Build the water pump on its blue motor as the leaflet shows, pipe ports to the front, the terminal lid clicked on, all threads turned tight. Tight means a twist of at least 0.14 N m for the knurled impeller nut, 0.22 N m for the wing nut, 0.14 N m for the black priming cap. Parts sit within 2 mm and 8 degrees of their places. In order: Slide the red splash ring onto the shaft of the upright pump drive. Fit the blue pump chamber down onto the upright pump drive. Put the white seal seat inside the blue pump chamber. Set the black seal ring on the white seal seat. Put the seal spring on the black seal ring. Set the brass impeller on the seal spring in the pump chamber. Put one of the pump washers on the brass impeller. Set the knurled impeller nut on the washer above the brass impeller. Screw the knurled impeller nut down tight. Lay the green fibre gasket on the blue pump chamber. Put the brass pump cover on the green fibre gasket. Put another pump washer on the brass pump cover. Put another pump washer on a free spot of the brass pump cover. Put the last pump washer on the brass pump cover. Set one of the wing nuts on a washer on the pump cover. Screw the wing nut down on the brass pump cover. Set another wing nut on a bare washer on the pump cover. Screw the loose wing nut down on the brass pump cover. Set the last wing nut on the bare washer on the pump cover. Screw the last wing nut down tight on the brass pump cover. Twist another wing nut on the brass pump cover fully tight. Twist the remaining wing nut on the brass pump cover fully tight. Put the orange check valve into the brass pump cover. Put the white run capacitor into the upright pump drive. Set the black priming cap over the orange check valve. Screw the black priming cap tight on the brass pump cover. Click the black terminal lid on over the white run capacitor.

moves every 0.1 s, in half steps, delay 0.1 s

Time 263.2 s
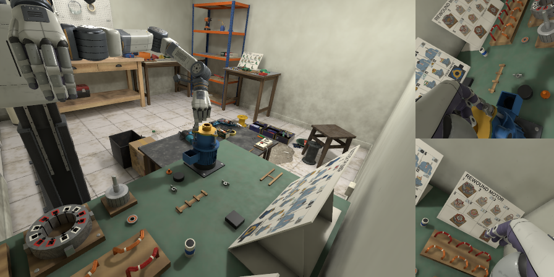C528 R430524351500600500559500419096t515488623i521606624m504606625r487607622l472604602e344445336 L491581439500600500492500600049t515497625i513410625m506457574r490460566l478461560e435506518

L472500543i502498500
L498502548i503502501
L524502539i503505501
L545502520i502507501
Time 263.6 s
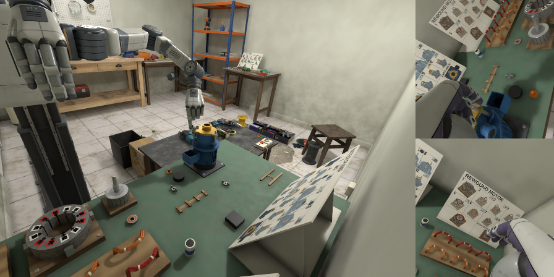C528 R429524351501600500559500419096t515488623i521606624m504606625r487607622l472604602e344445336 L487581447500600500492500600053t515497625i515402624m506457574r490460566l478461560e430506520

L550500494i500509501
L543500470
L524500455i498503500
L498502450i498499500e522504489
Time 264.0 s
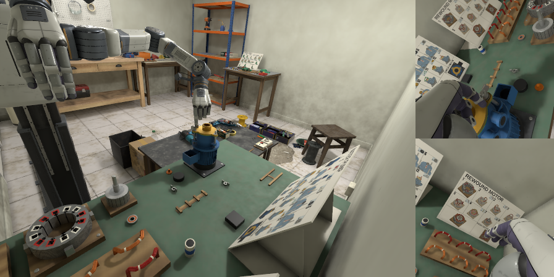C528 R429524351501600500559499419096t515488623i521606624m504606625r487607622l472604602e344445336 L495581445500600500493500600047t515497625i517414626m506457574r490460566l478461560e437507517

L472502461i497496499
L453502480i498493499
L450500508i500494499
L457500532
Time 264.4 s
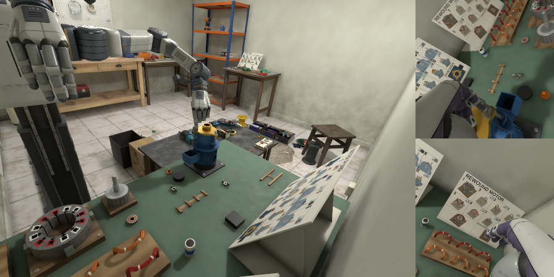C528 R430524351500600500559500419096t515488623i521606624m504606625r487607622l472604602e344445336 L490581440500600500492500600049t515497625i513410625m506457574r490460566l478461560e434506518

L478500545
L506502548i502503501
L533502533i502505502
L550502512i501506502
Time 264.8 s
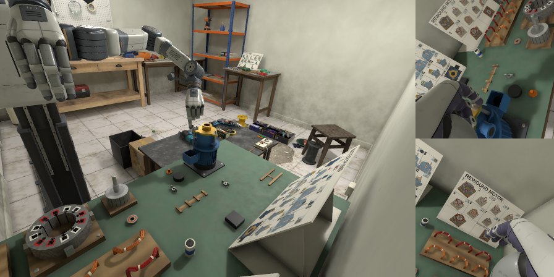C528 R429524351501600500559500419096t515488623i521606624m504606625r487607622l472604602e344445336 L487581447500600500492500600052t515497625i515404624m506457574r490460566l478461560e430507520

L549500484i500507501
L538500462i499505500
L514500451i498501499
L488500451
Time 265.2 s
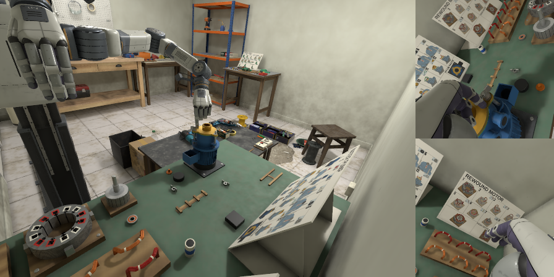C528 R429524351501600500559499419096t515488623i521606624m504606625r487607622l472604602e344445336 L495581445500600500492500600046t515497625i517415626m506457574r490460566l478461560e437508517

L465500467i498495499
L448502490i499493500
L449500516i500494500
L460500538i502497500
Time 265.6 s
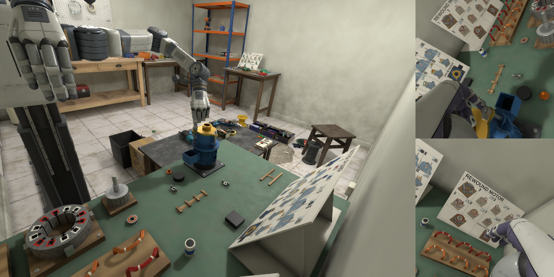C528 R430524350500600500559500419096t515488623i521606624m504606625r487607622l472604602e344445336 L489582440500600500492500600050t515497625i513409625m506457574r490460566l478461560e434506518

L488500548
L516502545
L539502526i502506501
L550502504i501507501
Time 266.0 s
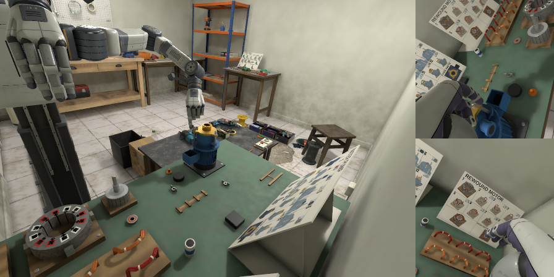C528 R429524351501600500559500419096t515488623i521606624m504606625r487607622l472604602e344445336 L488581448500600500492500600052t515497625i516403625m506457574r490460566l478461560e430507520

L545500480i499507501
L532500459i498504500
L506500450i498501500
L480502453i498498499
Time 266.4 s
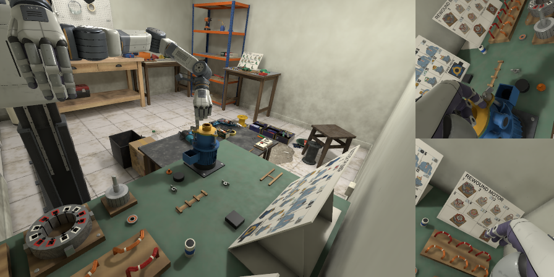C528 R429524351501600500559499419096t515488623i521606624m504606625r487607622l472604602e344445336 L495581444500600500492500600046t515497625i517415626m506457574r490460566l478461560e437507517

L459502472i498495499
L448502496i499493499
L453500522i501495500e455500522
L468500541e457502520
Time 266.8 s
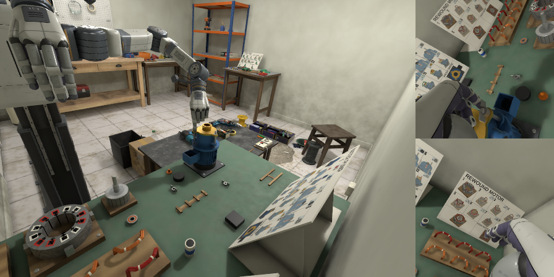C528 R430524350500600500559500419096t515488623i521606624m504606625r487607622l472604602e344445336 L489582440500600500492500600050t515497625i513408625m506457574r490460566l478461560e433506519

L492500544e471508513
L516500537i502505501
L523502523i501507501
L517502513i500510502
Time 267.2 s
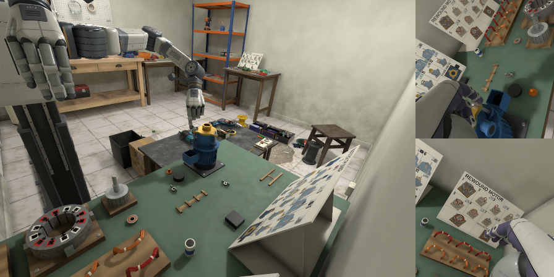C528 R429524351501600500559500419096t515488623i521606624m504606625r487607622l472604602e345444336 L488581447500600500492500600053t515497625i517402624m506457574r490460566l478461560e430507520

Li498511502
Li498513502
Li498514501
Li498515501
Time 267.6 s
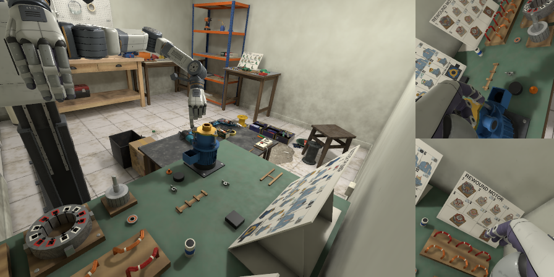C528 R429524350501600500559500419096t515488623i521606624m504606625r487607622l472604602e345444336 L489581447500600500493500600053t515497625i518403625m506457574r490460566l478461560e430507520

L504502504i497515501
L500500494i497514500
L497496486
L495490480i496503499
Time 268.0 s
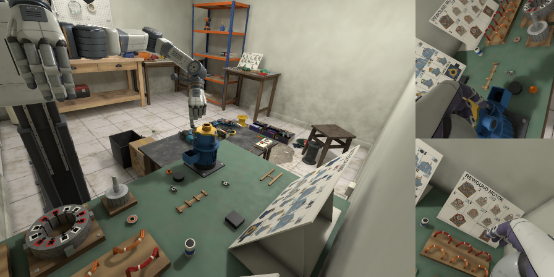C528 R429524351501600500559500419096t515488623i521606624m504606625r487607622l472604602e345444336 L488581447500600500493500600045t515497625i517418626m506457574r490460566l478461560e431507520

L497482482i497497500
L505474484i497493500
L519472487i498491500
L533480485i498490500
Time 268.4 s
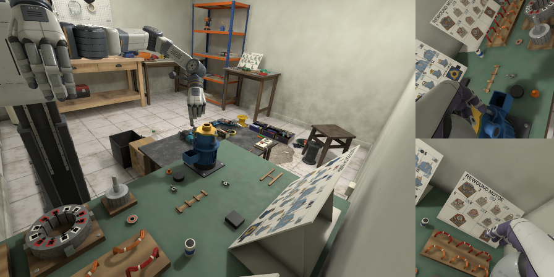C528 R429524351501600500559500419096t515488623i521606624m504606625r487607622l472604602e345444336 L488578444500600500492500600045t515497625i514418626m506457574r490460566l478461560e432506519

L539490486i498491499
L524498489i501496500
hold
Li502500500
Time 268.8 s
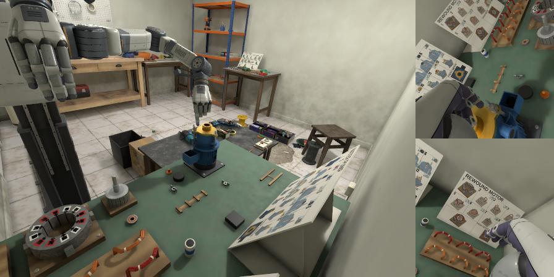C528 R430524351500600500559500419096t515488623i521606624m504606625r487607622l472604602e345444336 L494576442500600500492500600049t515497625i513409625m506457574r490460566l478461560e436506518

hold
hold
hold
hold
